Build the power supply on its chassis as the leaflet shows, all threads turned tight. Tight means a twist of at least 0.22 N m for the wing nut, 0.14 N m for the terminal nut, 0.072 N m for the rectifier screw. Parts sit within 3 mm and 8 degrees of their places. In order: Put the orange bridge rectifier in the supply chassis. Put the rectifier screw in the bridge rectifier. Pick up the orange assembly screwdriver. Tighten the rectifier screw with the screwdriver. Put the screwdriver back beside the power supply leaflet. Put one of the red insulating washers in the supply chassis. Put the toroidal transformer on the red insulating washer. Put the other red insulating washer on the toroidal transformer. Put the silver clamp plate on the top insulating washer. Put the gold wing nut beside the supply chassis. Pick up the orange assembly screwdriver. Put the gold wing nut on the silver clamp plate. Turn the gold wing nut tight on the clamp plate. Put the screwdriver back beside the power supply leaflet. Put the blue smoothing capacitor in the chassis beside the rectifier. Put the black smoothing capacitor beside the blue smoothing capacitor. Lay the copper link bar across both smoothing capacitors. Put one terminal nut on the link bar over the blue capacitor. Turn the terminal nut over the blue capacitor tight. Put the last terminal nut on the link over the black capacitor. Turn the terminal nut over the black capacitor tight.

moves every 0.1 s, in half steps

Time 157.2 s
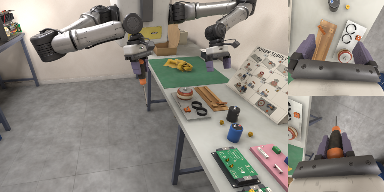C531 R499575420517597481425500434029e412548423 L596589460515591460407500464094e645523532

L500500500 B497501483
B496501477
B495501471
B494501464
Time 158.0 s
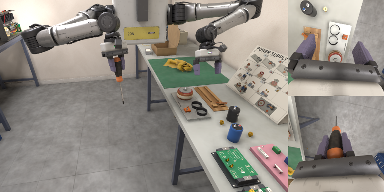C531 R473575427513597478413500451029e390548446 L576589446507591458401500484094e640523509

B488500437
B486500432
B485499428
B484498425
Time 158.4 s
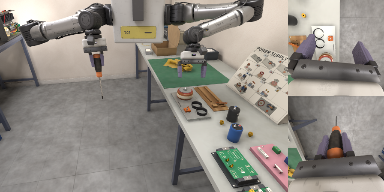C531 R449575439508597475405500469029e372548474 L553589438498591458400500504094e629523487

B483497421
B482495418
B481494416
B481493414
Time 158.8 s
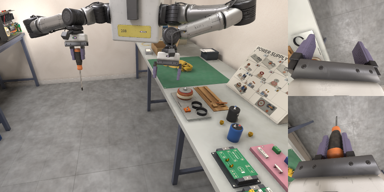C531 R422574461502597474400500492029e356548511 L523589435488591459404500527094e609523465

B480492411
B481490411
B481488409
B482487410
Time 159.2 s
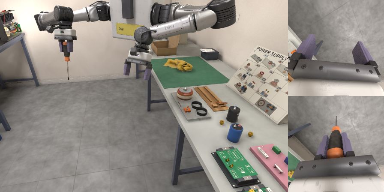C531 R397574491495597475402500518029e347548557 L488589440478591464414500551094e580523448

B483487410
B484486411
B485485413
B487484414
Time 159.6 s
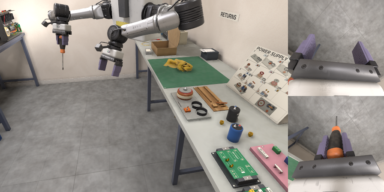C531 R380575526489597476409500542029e348548602 L455589453470591470429500571094e545523438

B488484415
B490484418
B492485422
B493486426
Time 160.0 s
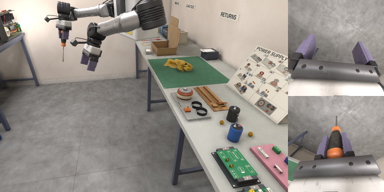C531 R369574560484597480421500562029e356548643 L426589472464591478448500585094e510523437

B494487430
B495487434
B496488438
B497489443
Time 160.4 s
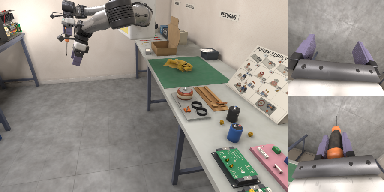C531 R366575588481597483434500575029e369548673 L405589492460591485464500593094e480523441

B498491448
B499492454
B499493460
B499494466
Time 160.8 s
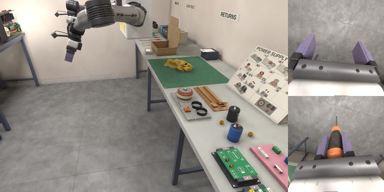C531 R366574607479597486444500583029e381548692 L393589506459591490477500597094e459523447

B500495472
B500497479
B500498485
B500499492
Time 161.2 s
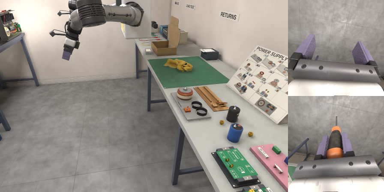C531 R367575615478597487449500586029e387548700 L388589513458591493482500598094e449523450

hold
hold
hold
hold
hold
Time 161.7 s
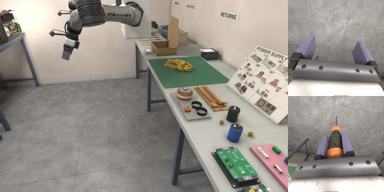C531 R367575615478597487449500586029e388548700 L387589513458591493482500598094e449523451

R500500500 L500502500
R500504500 L500506500
R500512500e500512500 L500512500e500512500
R500520500e500522500 L500518500e500520500
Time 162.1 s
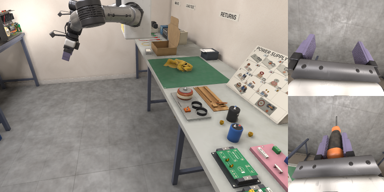C531 R367576615478597487449500586029e388549700 L387591513458591493482500598094e449524451

R500526500e500528500 L500526500e502528501
R500530500e500532500 L500532500e500532500
R500538500e500538500 L500538500e500538500
R500544500e500542500 L500544500e500542500
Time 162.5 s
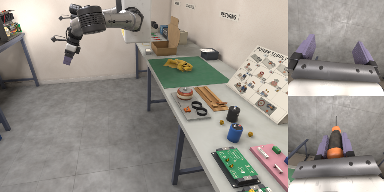C531 R367583615478597487449500586029e388556700 L387598513458591493482500598094e449530451

R500552500e502548501 L500552500e498548499
R500544500e502542501 L500546500e498542499
R500536500e500534500 L500536500e500534500
R500536500e500536500 L500536500e500536500
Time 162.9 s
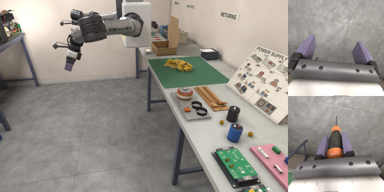C531 R367593615478597487449500586029e388564701 L387607513458591493482500598094e448539451

R500536500e500538500 L500538500e500538500
R500534500e500536500 L500536500e500536500
R500534500e500534500 L500534500e500536500
R500532500e500532500 L500532500e500534500
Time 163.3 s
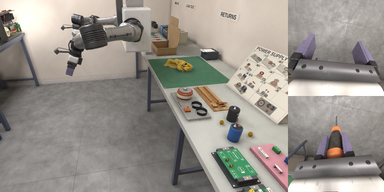C531 R367600615478597487449500586029e388572701 L387615513458591493482500598094e448547451

R500530500e500530500 L500530500e500530500
R500530500e500530500 L500530500e500530500
R500530500e500530500 L500530500e500530500
R500530500e500530500 L500532500e500532500
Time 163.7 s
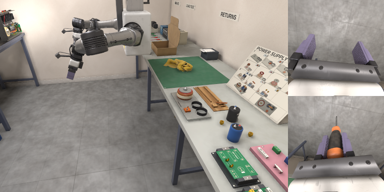C531 R367606615478597487449500586029e388578701 L387621513458591493482500598094e448553451

R500530500e500530500 L500532500e500532500
R500530500e500532500 L500532500e500532500
R500532500e500532500 L500532500e500532500
R500532500e500532500 L500532500e500532500
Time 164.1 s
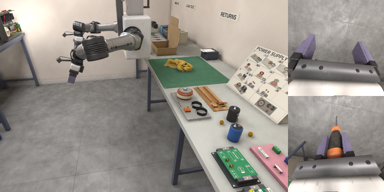C531 R367613615478597487449500586029e388585701 L388628513458591493482500598094e448559451

R500532500e500532500 L500532500e500532500
R500528500e500530500 L500528500e501530503
R500536500e500536500 L500536500e500536500
R500534500e500536500 L500534500e500536500
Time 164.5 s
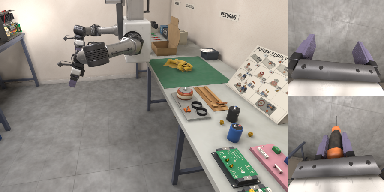C531 R367620615478597487449500586029e388592701 L388635513458591493482500598094e448566451

R500534500e500534500 L500534500e500534500
R500534500e500534500 L500534500e500534500
R500536500e500536500 L500538500e499536502
R500538500e500538500 L500538500e500538500
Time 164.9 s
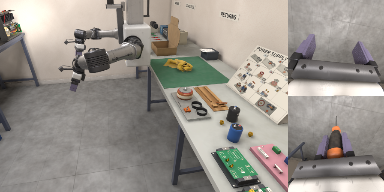C531 R367627615478597487449500586029e388599701 L388642513458591493482500598094e448573451

R500536500e500536500 L500536500e500538500
R500534500e500534500 L500534500e500534500
R500532500e500532500 L500534500e500534500
R500532500e500534500 L500534500e500534500
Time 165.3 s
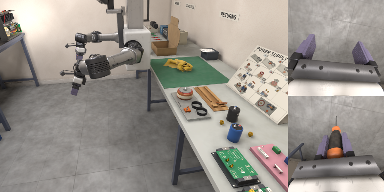C531 R367634615478597487449500586029e388606701 L387649513458591493482500598094e448581451

R500532500e500532500 L500532500e500534500
R500532500e500532500 L500532500e500532500
R500532500e500532500 L500532500e500532500
R500530500e500532500 L500532500e500532500
